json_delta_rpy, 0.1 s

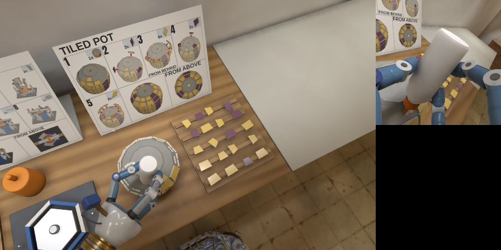R 460 48 211, 52 -84 -17, -85 -53 -1, 40, tips 0 -35 146, 20 13 146, -22 13 144. Base. Camera 351 42 713, 34 -22 -91, -44 -89 5

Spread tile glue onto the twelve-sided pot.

{"arm": {"position": {"x": 1.9, "y": 3.5, "z": -0.3}, "grip": 0.18}}
